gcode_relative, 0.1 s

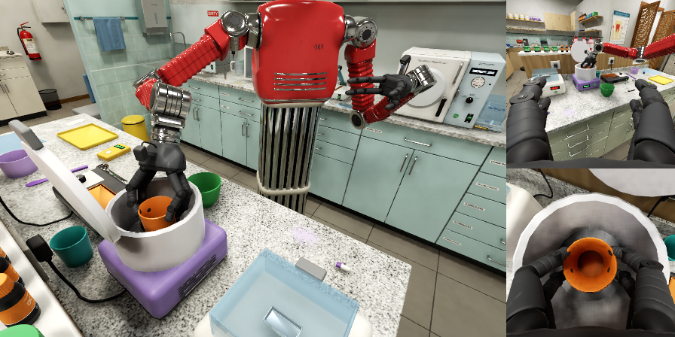R 608 -467 1076, 48 -19 -86, -36 -93 1, 56, tips 19 -37 146, 18 34 146, -18 35 146, -18 -38 146. L 358 128 1246, 33 -94 -7, -94 -33 2, 126, tips 18 74 147, 18 -74 147, -18 -74 147, -18 74 147. Camera 1039 -328 1445, -83 14 -53, 15 99 2

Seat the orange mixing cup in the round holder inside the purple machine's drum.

T1 G91 G1 X0.3 Y0.1 Z-0.5 A0.0 B0.0 C0.0 S40.6
